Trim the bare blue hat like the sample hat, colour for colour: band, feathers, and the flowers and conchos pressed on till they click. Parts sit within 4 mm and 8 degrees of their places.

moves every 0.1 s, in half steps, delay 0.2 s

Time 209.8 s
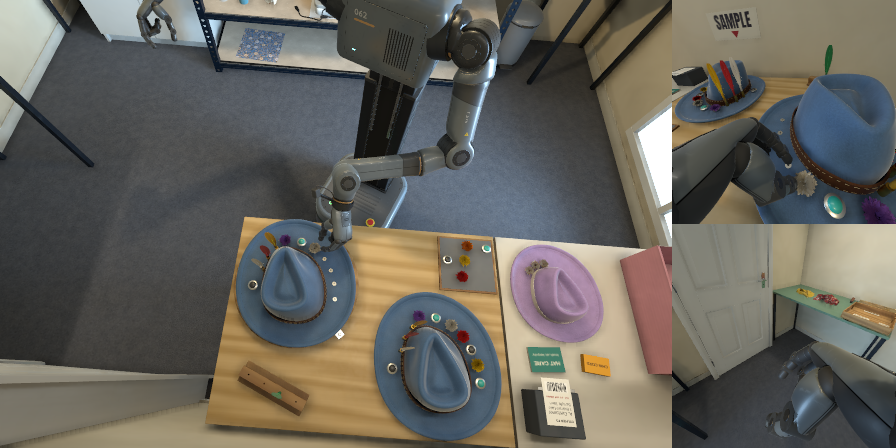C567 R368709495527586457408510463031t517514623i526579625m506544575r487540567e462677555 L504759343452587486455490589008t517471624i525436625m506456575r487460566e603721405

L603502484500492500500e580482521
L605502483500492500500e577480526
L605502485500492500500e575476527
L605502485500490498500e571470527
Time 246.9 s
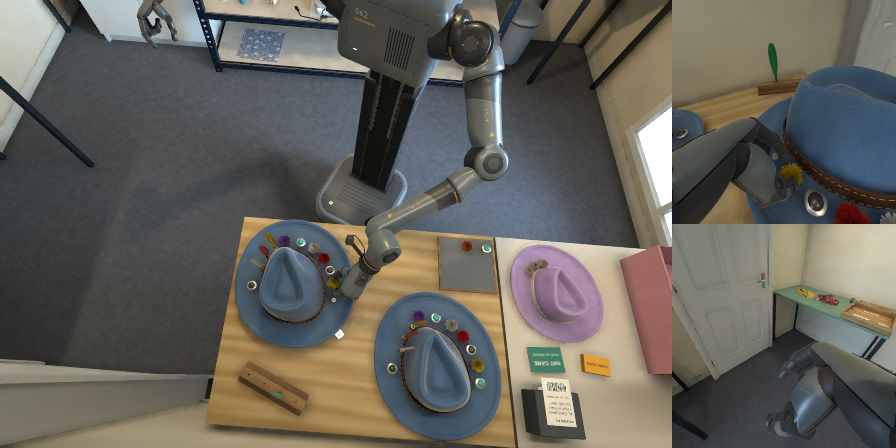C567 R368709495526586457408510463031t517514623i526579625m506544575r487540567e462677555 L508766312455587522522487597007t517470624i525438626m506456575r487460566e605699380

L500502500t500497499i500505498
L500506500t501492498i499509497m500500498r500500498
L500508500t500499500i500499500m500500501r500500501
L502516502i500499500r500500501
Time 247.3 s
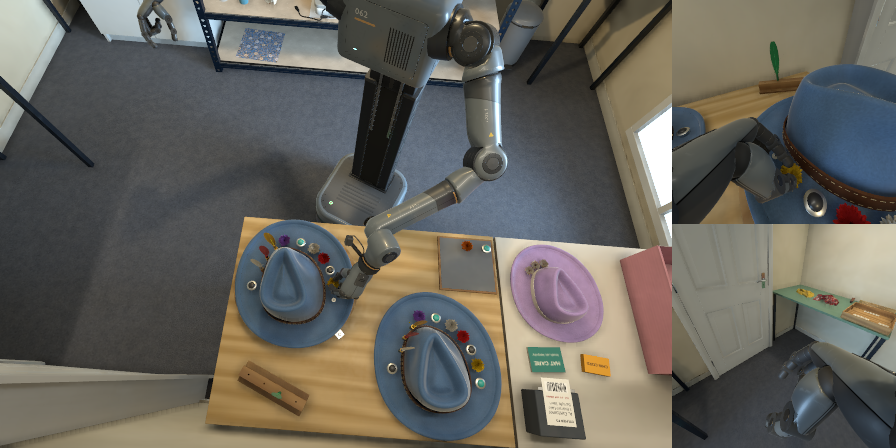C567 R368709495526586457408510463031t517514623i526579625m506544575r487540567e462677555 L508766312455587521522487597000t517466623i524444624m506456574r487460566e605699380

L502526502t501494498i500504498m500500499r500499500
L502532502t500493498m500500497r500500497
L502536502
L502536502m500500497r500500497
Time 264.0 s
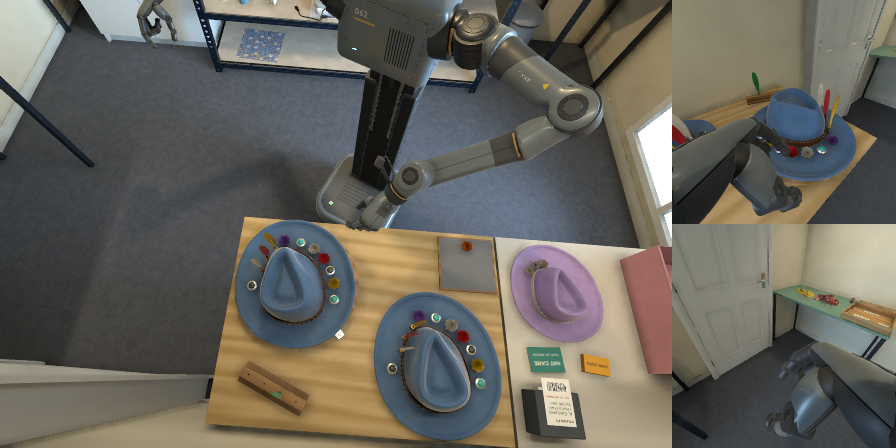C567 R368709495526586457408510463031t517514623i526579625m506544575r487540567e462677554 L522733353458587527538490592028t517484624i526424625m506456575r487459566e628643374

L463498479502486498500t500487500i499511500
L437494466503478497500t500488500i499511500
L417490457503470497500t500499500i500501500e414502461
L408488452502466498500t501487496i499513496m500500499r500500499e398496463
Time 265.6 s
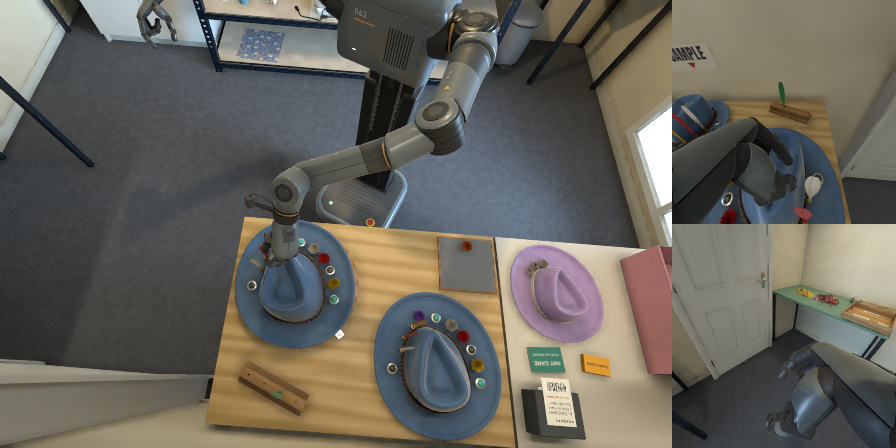C567 R368709495526586457408510463031t517514623i526579625m506544575r487540567e462677555 L461726321453588498463482591005t517469623i525439625m506456575r487460567e559650367

hold
hold
L500500498
L496502499502500500500
L485510499506500499500
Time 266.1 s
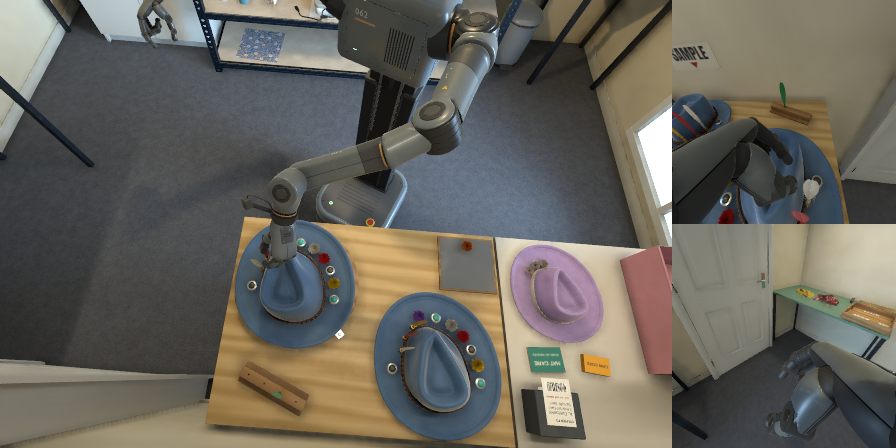C567 R368709495526586457408510463031t517514623i526579625m506544575r487540567e462677554 L461726320453588497462482591006t517470623i525438625m506456575r487460567e557651368

L475520499508500498500
L469526500510500498500
L469528500508500498500
L478524501506500499500
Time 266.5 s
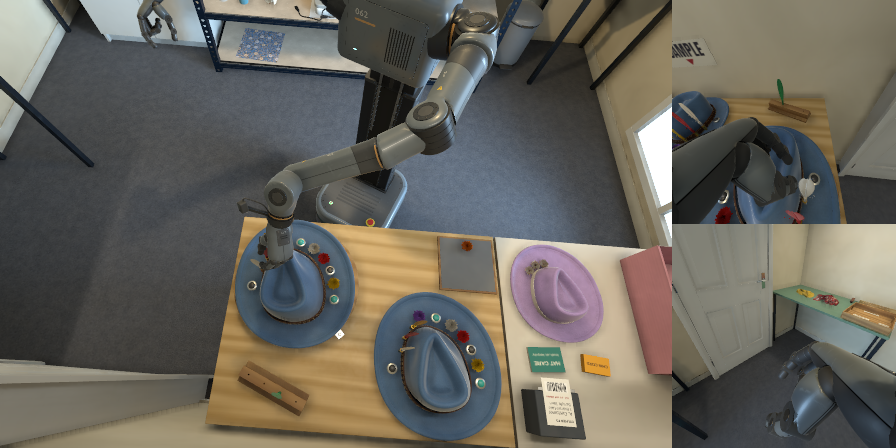C567 R368709495526586457408510463031t517514623i526579625m506544575r487540567e462677554 L457729320454589501461478590006t517470623i525438625m506456575r487460567e551655372

L490520502
L496518501
L498518500
hold
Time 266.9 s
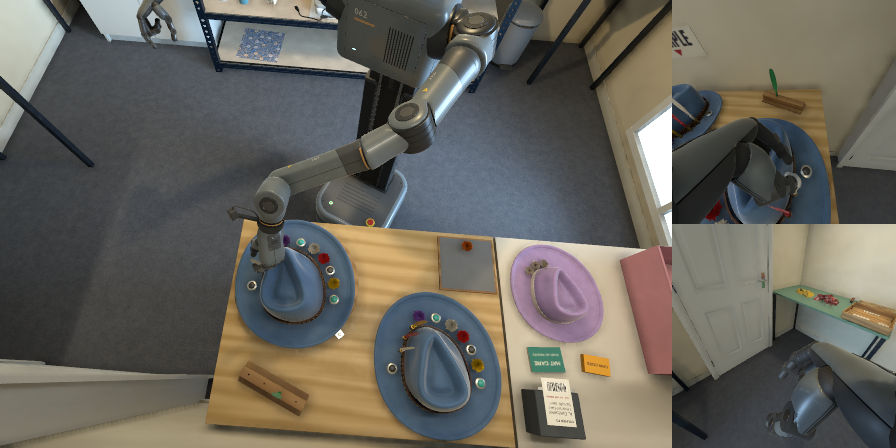C567 R368709495527586457408510463031t517514623i526579625m506544575r487540567e462677555 L453733321455589505461475589006t517470623i525438625m506456575r487460567e547660375

hold
hold
L500500500t500497500i500504500
Lt500496500i500505500
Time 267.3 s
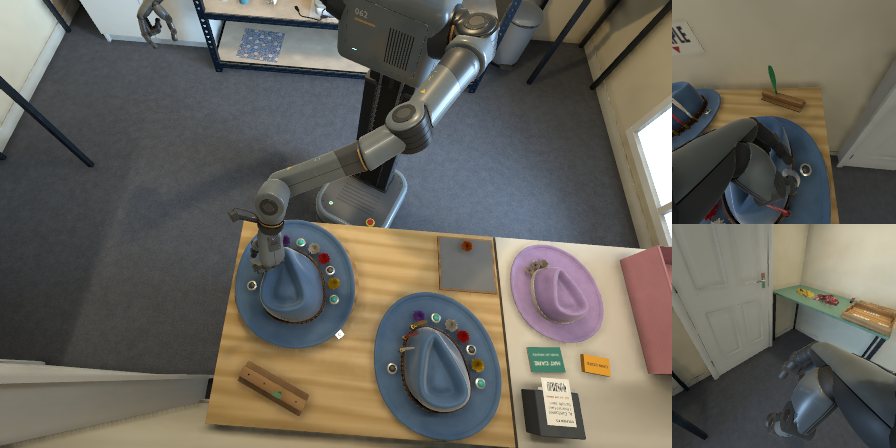C567 R368709495526586457408510463031t517514623i526579625m506544575r487540567e462677555 L453736321454589505461475589006t517470623i525438625m506456575r487460567e546662376

Lt500496500i500506500
Lt499496500i499506500
Lt499496500i499506500
Lt500496500i500506499
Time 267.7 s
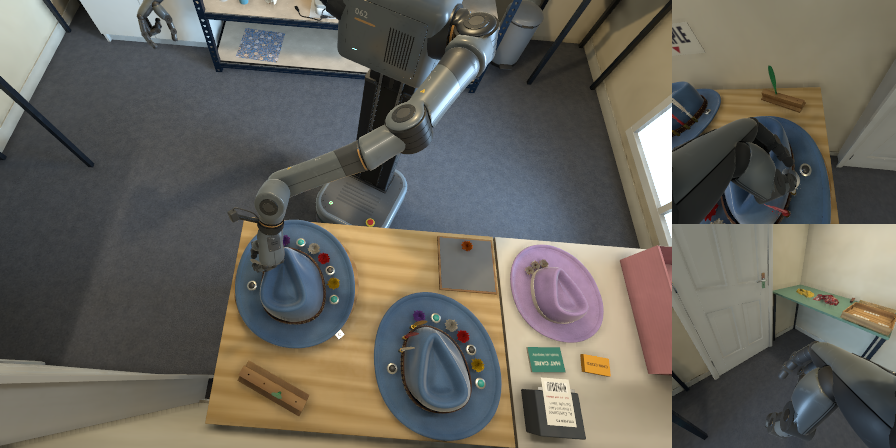C567 R368709495526586457408510463031t517514623i526579625m506544575r487540567e462677554 L453736321454589505461475589000t517466623i524443625m506456575r487460567e546662376

Lt500496500
Lt500496500i500502500
Lt501497499i500504499m500500499r500500499
Lt501496498i500506497m500500497r500500497
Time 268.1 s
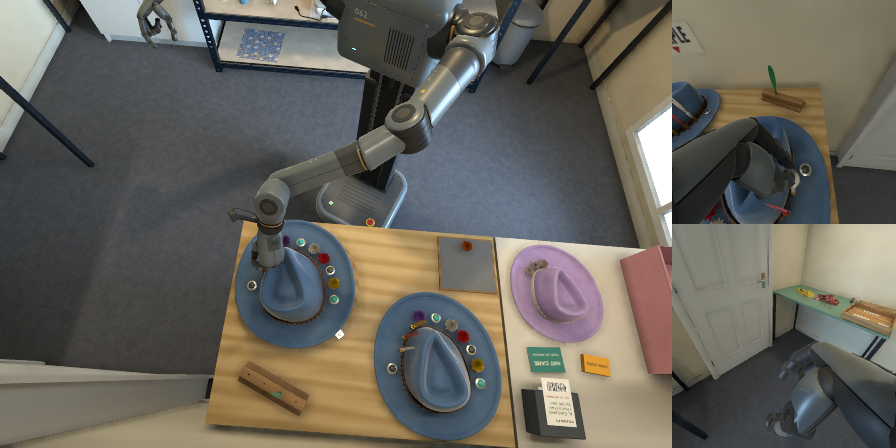C567 R368709495526586457408510463031t517514623i526579625m506544575r487540567e462677554 L453736321454589505461475589000t517463624i524448625m506456575r487460567e546662376

hold
Lt501494498i500506498m500500497r500500497
Lt501494499m500500497r500500497
Lm500500497r500500497
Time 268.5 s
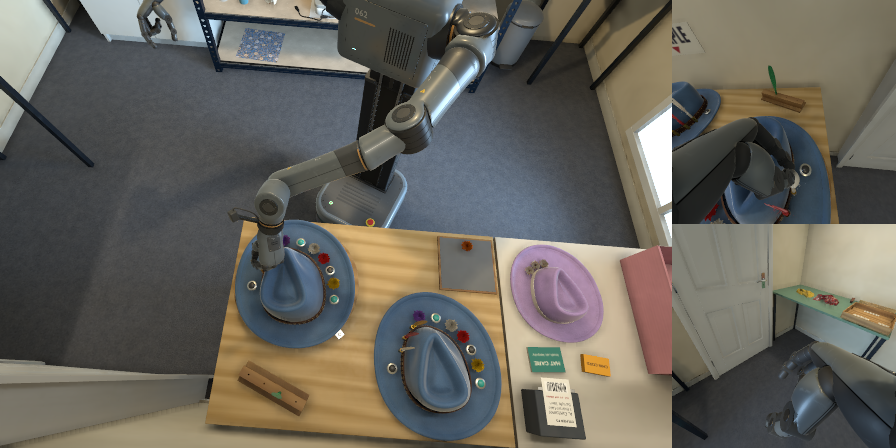C567 R368709495526586457408510463031t517514623i526579625m506544575r487540567e462677554 L453736321454589505461475589000t516462623i524449624m506456573r487460564e546662376

hold
Lt501496499i500504499m500500498
Lt500499500i500501500m500500501r500500501
Lt500501500i500499500
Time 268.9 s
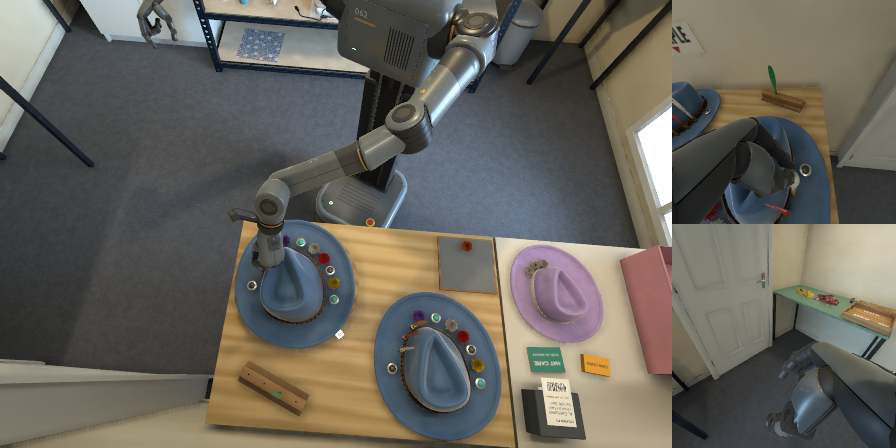C567 R368709495526586457408510463031t517514623i526579625m506544575r487540567e462677554 L453736321454589505461475589000t516462624i524449625m506456569r487460561e546662376

Lt500502500i500499500
Lt500502500i500498500
Lt500502499i500495500
Lt501505499i501487500m500500501r500500501
Lt501506499i501484499m500500503r500500503
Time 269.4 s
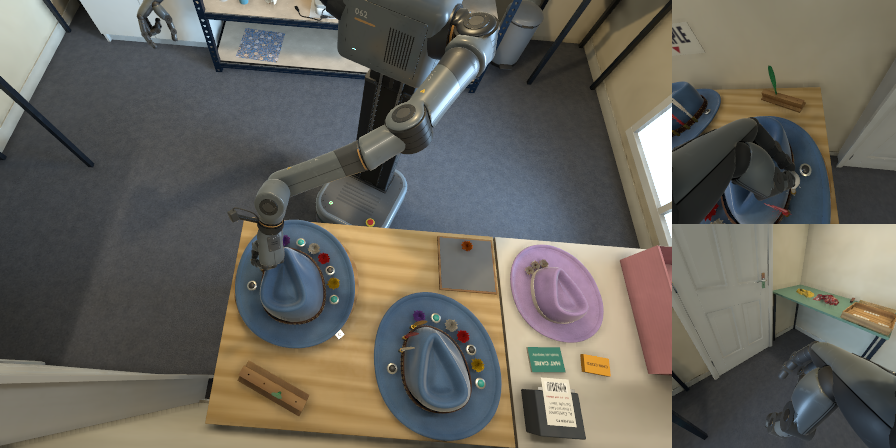C567 R368709495526586457408510463031t517514623i526579625m506544575r487540567e462677555 L453736321454589505461475589000t516465624i524450625m506456570r487460562e546662376

Lt501504500i501490499m500500504r500500504
Lt500500501i500497500
Lm500500502r500500502
Lt500498500i500502500
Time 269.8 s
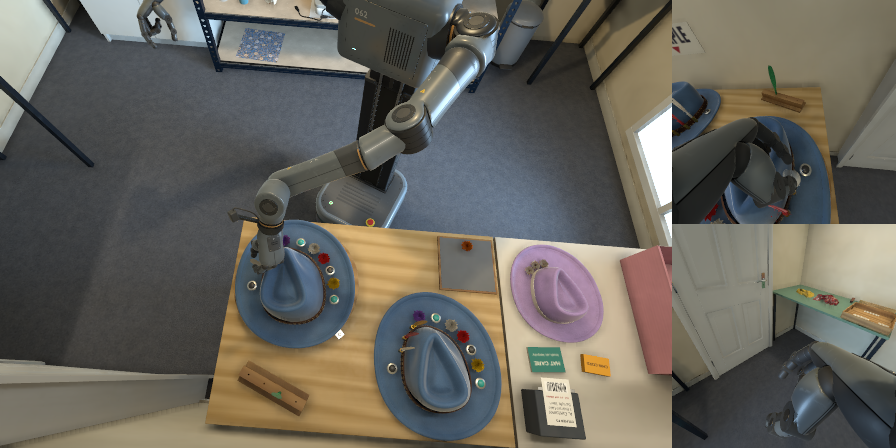C567 R368709495526586457408510463031t517514623i526579625m506544575r487540567e462677555 L453736321454589505461475589007t516470623i525437625m506456574r487460566e546662376

L502494500
L506478499
L512464497e517466484
L524460497494500501500
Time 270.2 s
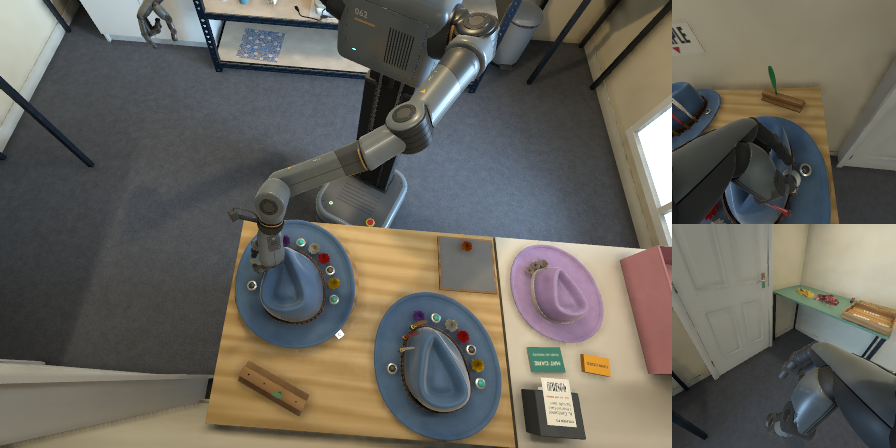C567 R368709495527586457408510463031t517514623i526579625m506544575r487540567e462677555 L453735321454589505461475589004t517468623i525439625m506456575r487460566e546661376

L533462499490500500500
L533474501490502500500
L527484500492502502500
L515494501
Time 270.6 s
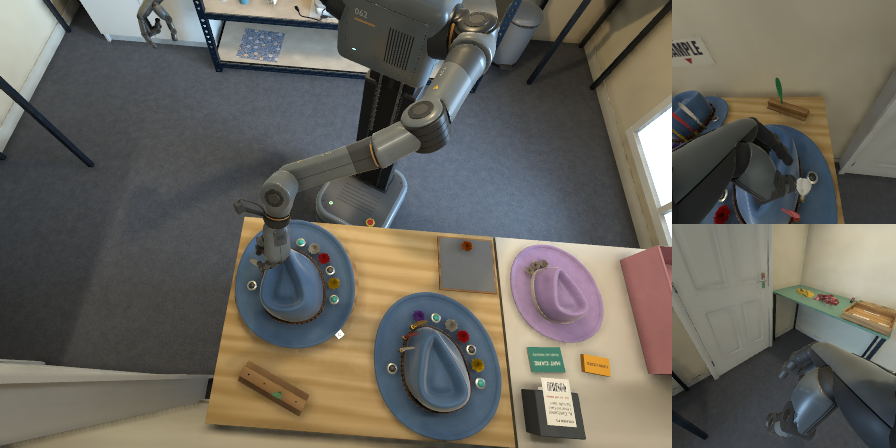C567 R368709495527586457408510463031t517514623i526579625m506544575r487540567e462677554 L459726320454589499462481590004t517468623i525439625m506456575r487460566e555652370

L502498500498500500500
hold
hold
L521500510500504502500t500505500i500496500
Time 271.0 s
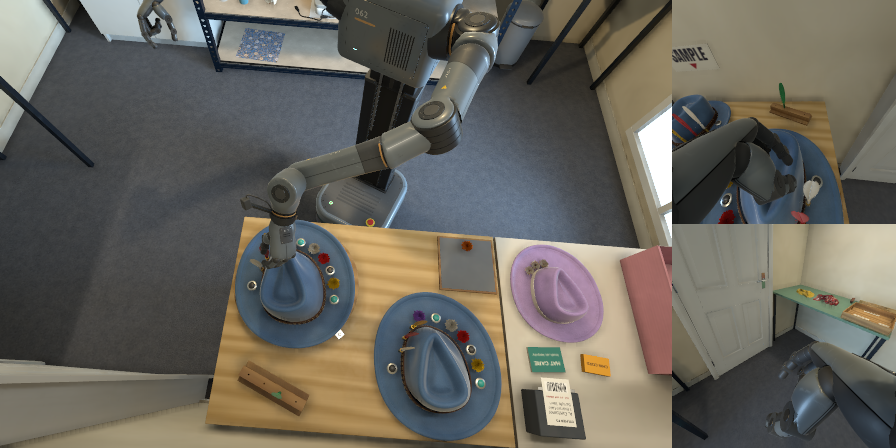C567 R368709495527586457408510463031t517514623i526579625m506544575r487540567e462677554 L461725320453588497462483591004t517468623i525439625m506456575r487460566e557651368

L545500521498510502500t500510500i501490500
L566498531498516502500t500515500i501485500e578466475
L578498538498520502500t500512500
L585498541497522503500
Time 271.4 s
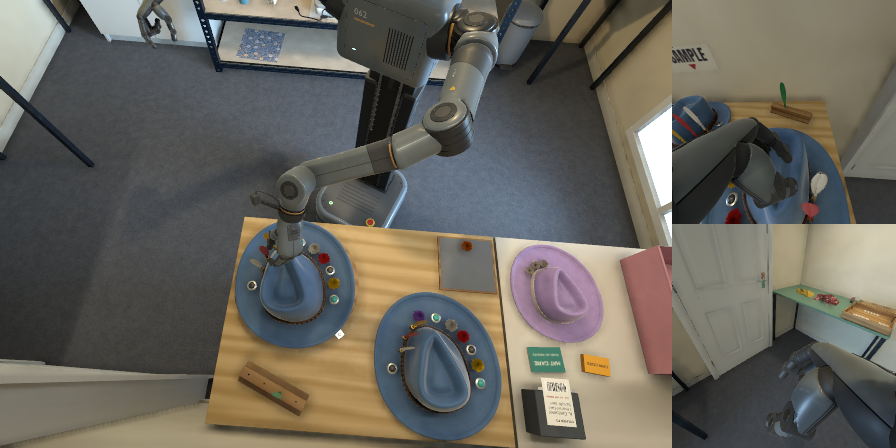C567 R368709495527586457408510463031t517514623i526579625m506544575r487540567e462677555 L469725324452588500469483593017t517477623i526430625m506456575r487460566e567647365

L585500543498522500500
L585500545498522500500e593480496
L585498543498522502500e595480504
L585498543498522502500e594486510
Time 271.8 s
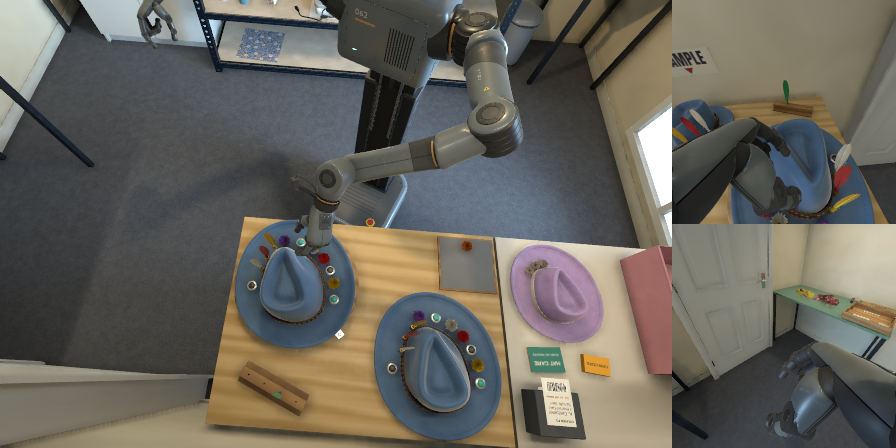C567 R368709495527586457408510463031t517514623i526579625m506544575r487540567e462677554 L487725334452587505484486598027t516484623i526424625m506456575r487460566e589642362

L585500543498522502500e598492518
L585498543497522503500e600494525
L585500541498522502500e595496533
L578498538498522502500e590494538
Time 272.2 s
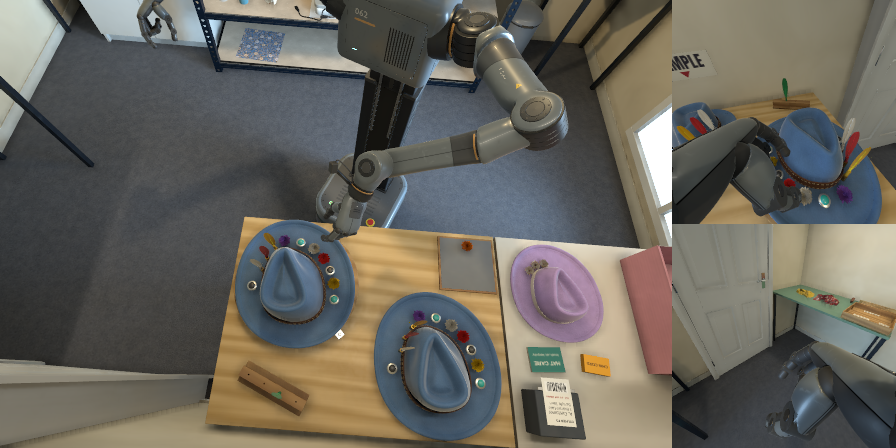C567 R368709495527586457408510463031t517514623i526579625m506544575r487540567e462677554 L506725344451587511501488599027t516484623i526424625m506456575r487460566e610640366

L571500536498518500500e580498540
L553500527498514500500e554496533
L532500518500510500500e536496523
L516500507e519498512
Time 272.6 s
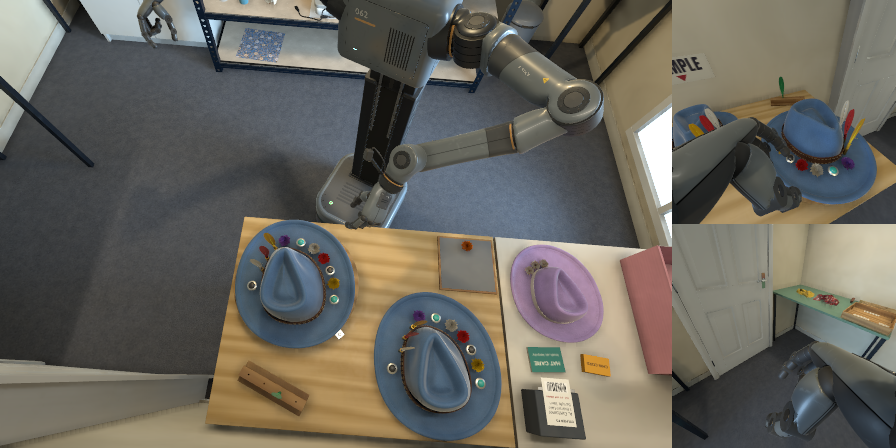C567 R368709495527586457408510463031t517514623i526579625m506544575r487540567e462677554 L520725351452587515513490599027t516484623i526424625m506456575r487460566e624639373

Le507502505
L500502498500500500500
hold
hold
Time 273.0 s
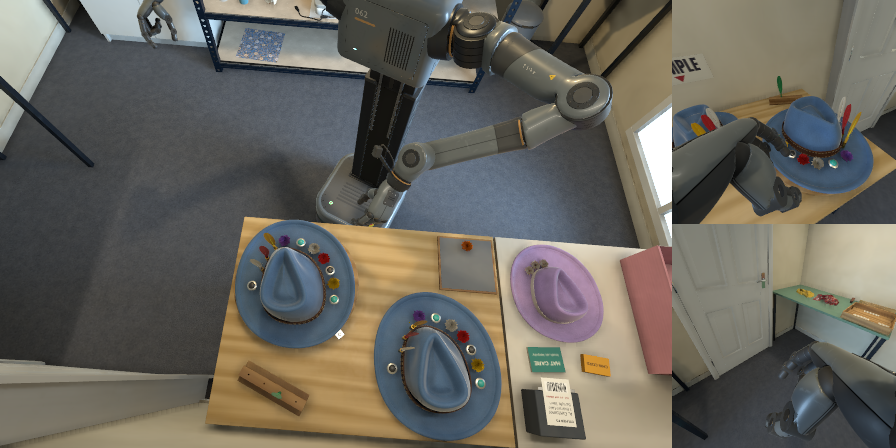C567 R368709495527586457408510463031t517514623i526579625m506544575r487540567e462677555 L523725353453587517516490598027t516484623i526424625m506456575r487460566e630639376

hold
hold
hold
hold
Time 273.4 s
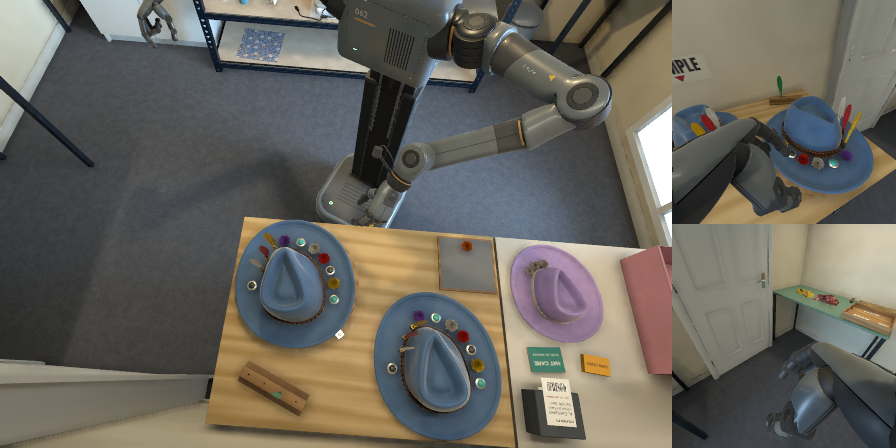C567 R368709495526586457408510463031t517514623i526579625m506544575r487540567e462677555 L523725353453587517516490598027t516484623i526424625m506456575r487460566e629639376

hold
hold
hold
hold
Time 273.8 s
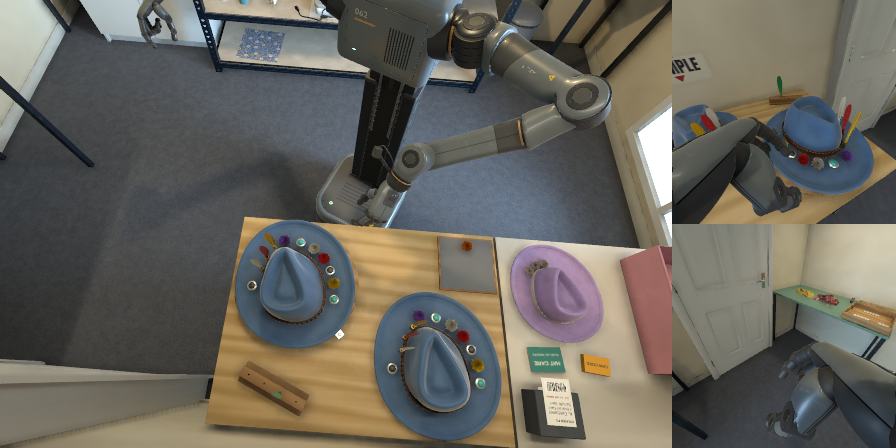C567 R368709495526586457408510463031t517514623i526579625m506544575r487540567e462677555 L523725352453587517516490598027t516484623i526424625m506456575r487460566e629639376

done
